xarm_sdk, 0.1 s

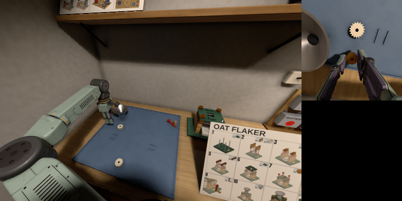R 731 278 73, 1 0 -100, -100 8 -1, 26. Base. Camera 245 1 550, 83 1 -56, 1 -100 0
arm.set_servo_cartesian([731.1, 277.7, 73.3, -179.5, 0.2, -94.3])
arm.set_gripper_position(184)
base.move(0.0, 0.0, 0.0)

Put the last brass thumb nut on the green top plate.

arm.set_servo_cartesian([705.7, 233.4, 94.3, -180.0, 0.2, -81.8])
arm.set_gripper_position(148)
